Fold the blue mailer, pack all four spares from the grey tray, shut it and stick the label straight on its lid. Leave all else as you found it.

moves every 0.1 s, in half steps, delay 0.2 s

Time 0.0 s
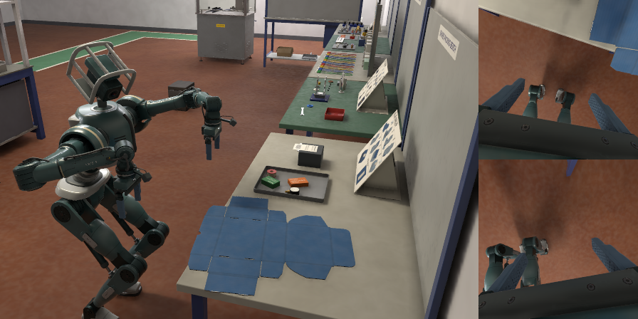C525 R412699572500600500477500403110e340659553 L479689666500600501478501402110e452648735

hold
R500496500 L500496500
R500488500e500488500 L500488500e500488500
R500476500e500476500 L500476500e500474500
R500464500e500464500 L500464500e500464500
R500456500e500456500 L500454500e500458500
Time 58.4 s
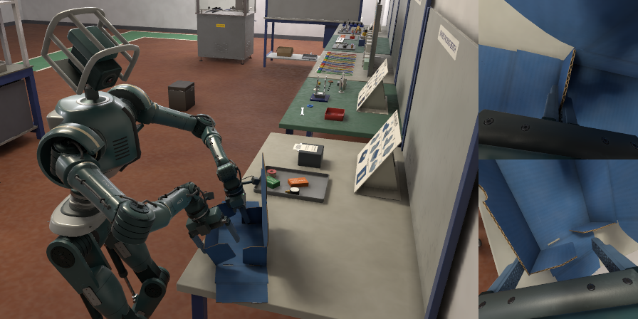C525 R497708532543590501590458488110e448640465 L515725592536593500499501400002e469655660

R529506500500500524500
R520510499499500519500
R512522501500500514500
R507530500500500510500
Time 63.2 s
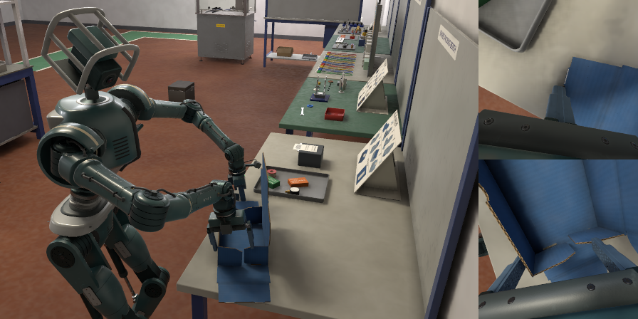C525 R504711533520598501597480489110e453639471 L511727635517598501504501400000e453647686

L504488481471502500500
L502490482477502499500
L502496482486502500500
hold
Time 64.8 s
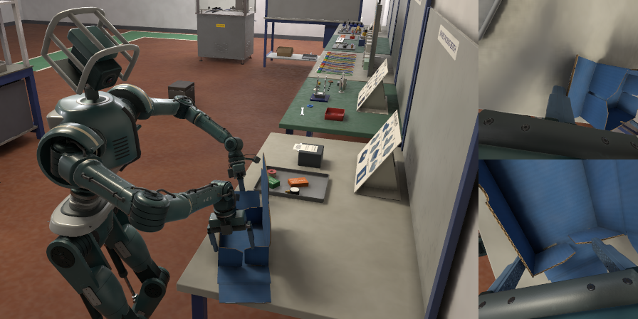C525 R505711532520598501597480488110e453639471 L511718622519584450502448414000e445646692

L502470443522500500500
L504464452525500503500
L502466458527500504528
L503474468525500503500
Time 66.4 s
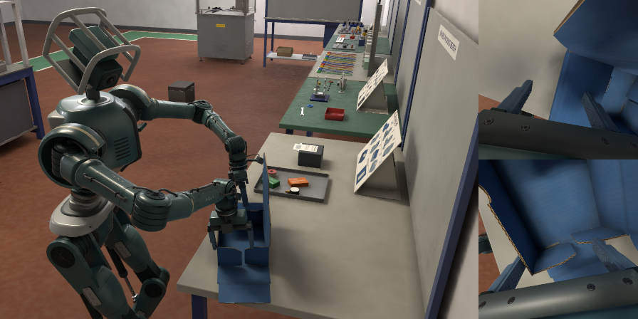C525 R504710533515599501598485488110e454639472 L512708596519596479504478402085e466645672

L511518459500496486487
L510528475511496484500
L511538491521496483485
L512542503529496483500
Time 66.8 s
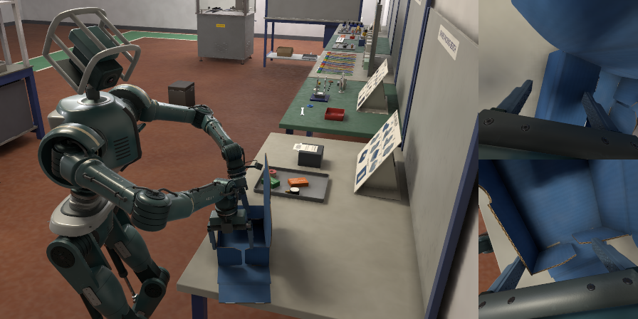C525 R503710533515599501598486488110e454639472 L514711587529593476503474404078e468649667

L512540508529496486487
L508536513523496487500
L506532516517498490481
L504524519512500493500
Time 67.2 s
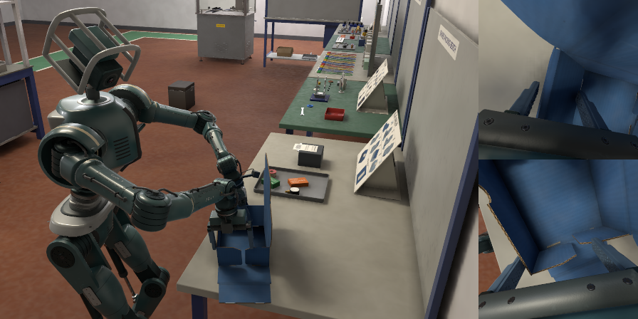C525 R503710532515599501598486488110e454639472 L516719587540591494503492400055e470653660

L502518518508500498474
L500514517
L500510514
L500508514
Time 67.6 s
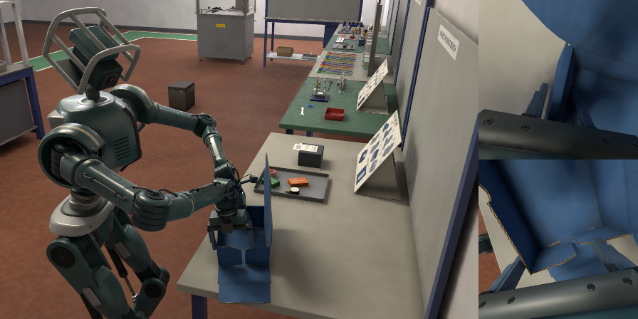C525 R503710533515599501598486488110e454639472 L517723591544590501504499400028e470654659

L499508512504500501490
L499506509504500501490
L500506507503500502491
L499506504503498502492e505492496
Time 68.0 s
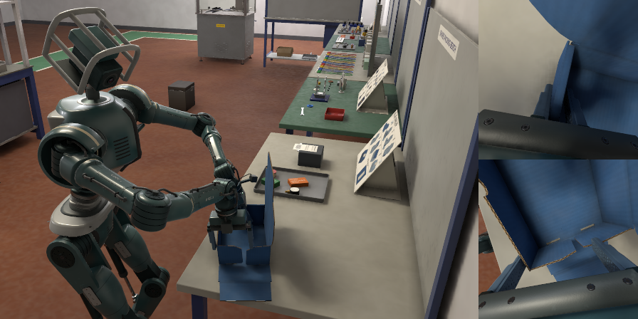C525 R503710532515599501598486488110e454639472 L517723593544590501503499400016e469654661

L501506503503498502494e505492496
L500506500502500501495
L500506500499500502495
hold
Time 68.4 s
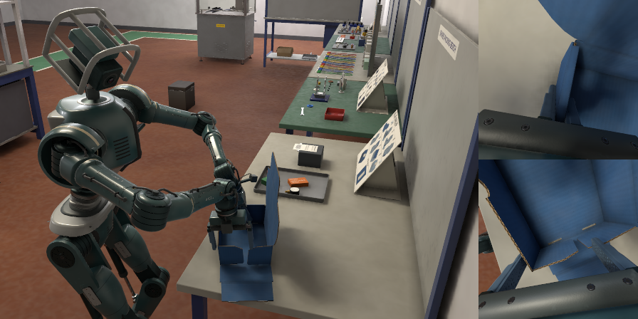C525 R503711532515599501598486488110e454639472 L517724593544590502504500400009e470653661

hold
R507506500 L501506498499500502509
R514508500
R520510499 L503512499
R517512500 L504518501
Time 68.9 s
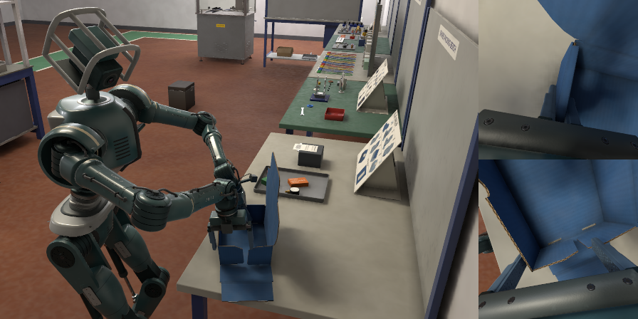C525 R504711532515599501598485488110e454639473 L517724593544590502504501400009e470653660

R512512501 L505526503499502502509
L507534505
L508538506
L513540506498502499500
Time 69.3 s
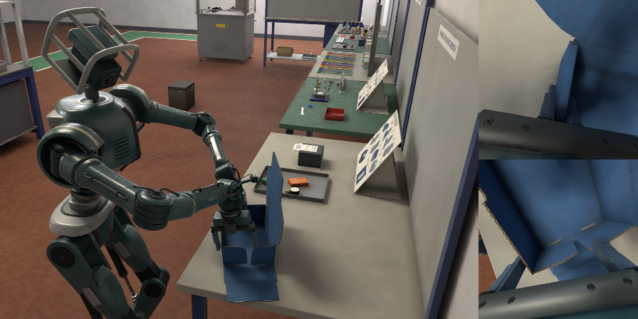C525 R507711533515599501598485488109e455639474 L517724593543590503505501400010e470653660

L513540506
hold
L510540507
hold
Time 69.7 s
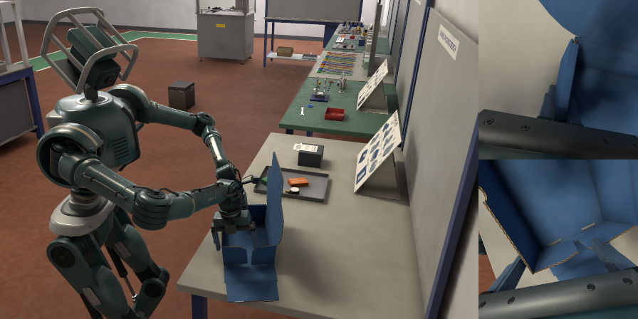C525 R507711533516599501598484488110e455639474 L518725593542591502504500400010e470653660

R504510501 L510538507499500497490
R502502504499496504500 L508532506
R500492507499494504500 L507524505
R498474503501494498500 L503516502
R494458491502496489500e484470470 L503508502
R492456463504504483500 L503508499
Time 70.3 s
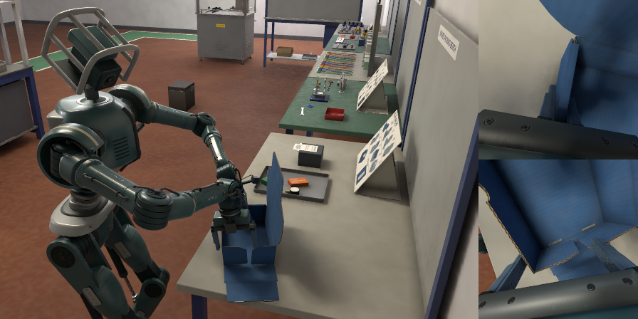C525 R506710533515599501598485490110e455638473 L518725593542591502504500400010e470654660

R491462438506514485492
R490472416506526492500
R491482404508534498487
R491492407511534502500
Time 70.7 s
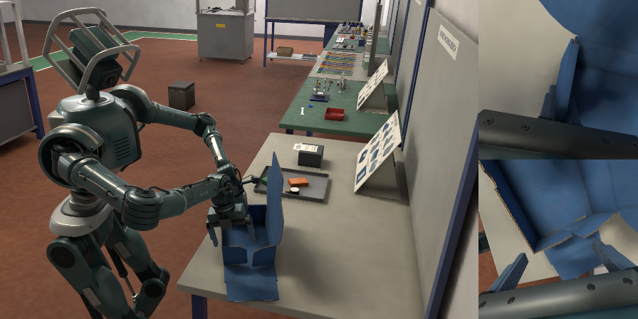C525 R504701524526597503595475484102e445633461 L518725593542591502504501400009e470653660

R493500415513534502489
R494508431517532504500 L504508498499504494500
R493514439519532504487 L505506496499506494500
R495516443519530504500e457502475 L505506493501508496500
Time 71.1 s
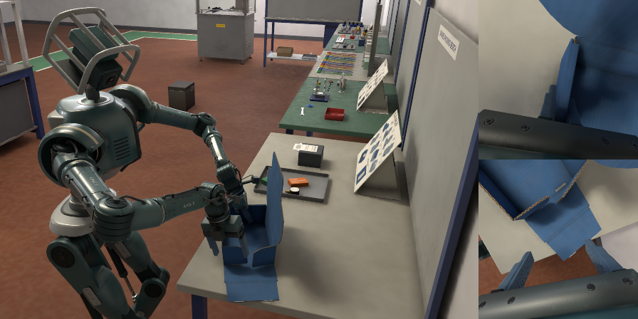C525 R502699505526596505588478458082e433634451 L518725593542591502504501400009e470653660

R496518446519530504486e463498480 L506506492501510496500
R495518451519530504500 L504506491498512496500
R496518453518532505487 L504506491498514496500
R498520464519532508500 L505506489499514494500
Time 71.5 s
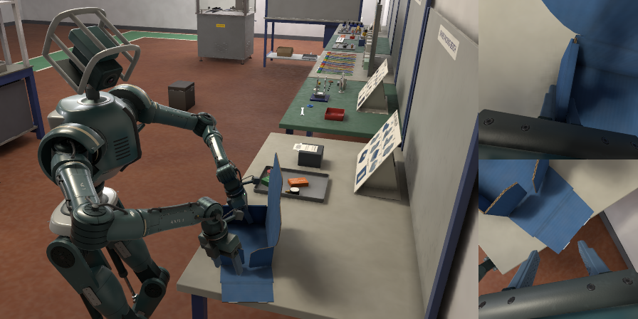C525 R501703493525596513577488437059e424634446 L518725592542591500498501400009e470653660

R499522477518530510491 L506506492501512496500
R500524486518530510500 L505506493499510494500
R501524491516530511494 L503508495498506496500
R500524493516530511500 L504512498e499500497
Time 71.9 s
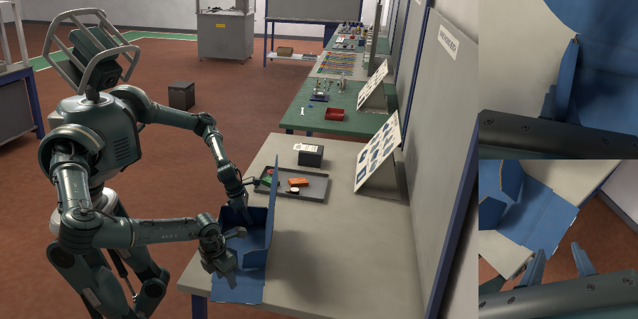C525 R500707486524595521560503420042e421636444 L518725590542591496490501401009e471653660

R502524494516530511493 L504518498
R503526492518530512500 L504524498
R503526492518530512493 L503528499
R503524492516530511500 L503530499
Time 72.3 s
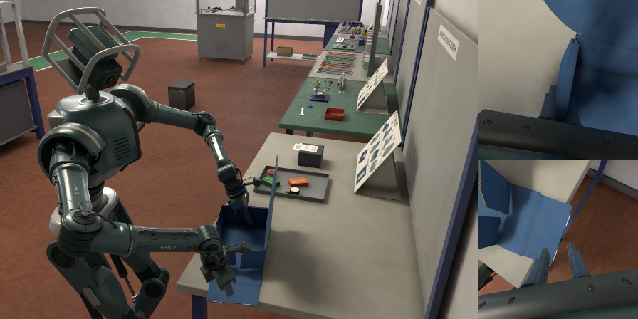C525 R500712485522594528540518410028e421638445 L518725590541591496488501401009e471652659

R503526492515530513493
R503526492515530513500
R503526492516530511495
R504524491516530511500
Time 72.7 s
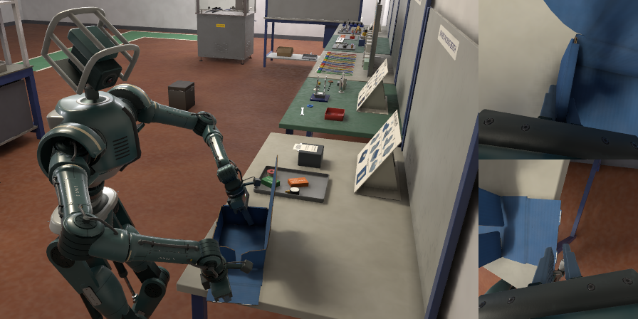C525 R500717483520592535517532407014e421641446 L518725590541591496488501401009e471652659

R503524492516530511492
R503518495513524509500
R503514495508514506500
R504508498505506503500
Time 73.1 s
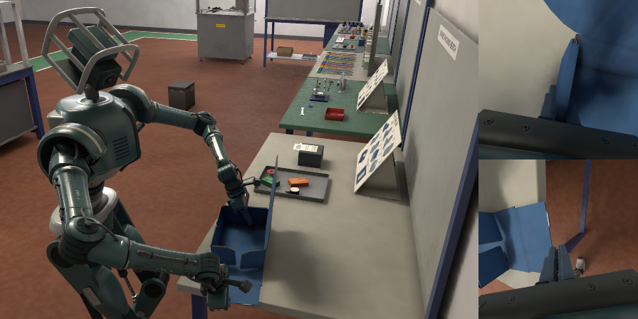C525 R500721481522588541494544410000e421643446 L518725590541591496488501401009e471652659

hold
hold
R511494520
R521488544497500501500
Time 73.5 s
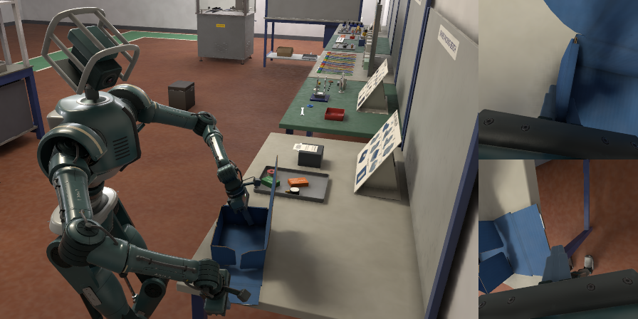C525 R500722481522587543489546412000e421644446 L518725590541591496488501401009e471652659

R528486565492500502500e539486514
R530488576483498503500e549484521
R528490575473498504500e562484530
R523498569466498503500
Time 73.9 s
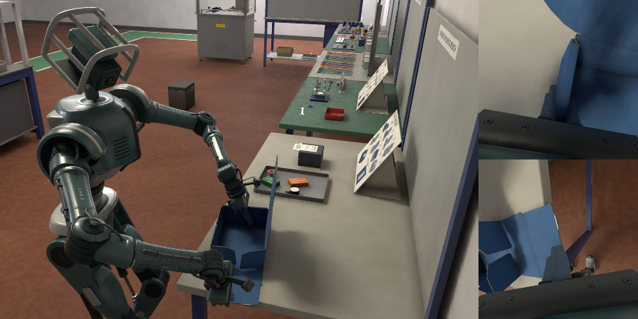C525 R504720491521589539489542410000e428642449 L518725590541591496488501401009e471652659

R521500568462498503500
R521502568462498503500
R520502567466498503500
R519502568473498504500
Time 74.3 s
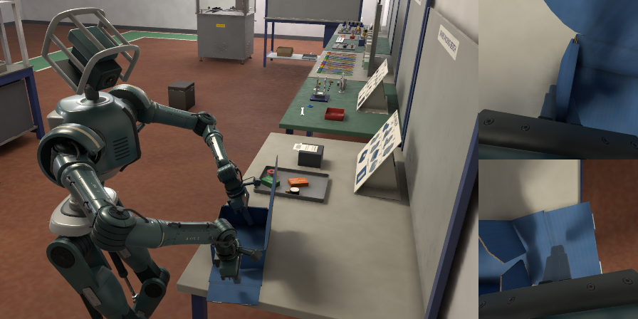C525 R508718506519597516490518402000e442639459 L518725590541591496488501401009e471653659

R514502575483498503500
R512504581492498502500e544502559
R522504578497500493500e536502554
R534502574499500484500e529502549
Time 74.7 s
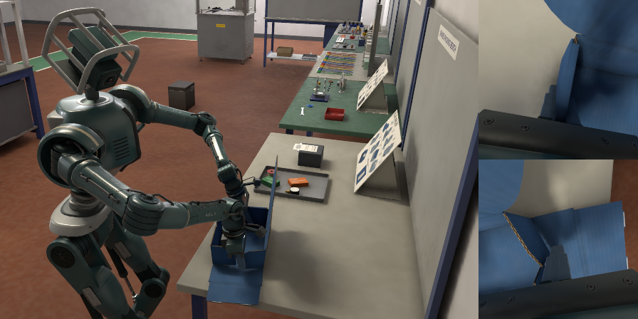C525 R511718522518598499491501400000e454640472 L518725590541591496488501401009e471653659

R547502559497500476500
R551502540498500474500
R524502514501500488500
R488502489503500507500
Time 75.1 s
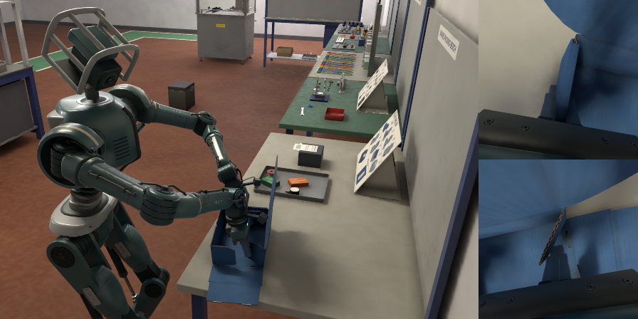C525 R519718536531595497491500400000e459641482 L518725590541591496489500401009e471652659

R463502465502500521500
R455504442502500526500
R459502421501500520500
R469502404502500511500e455484431
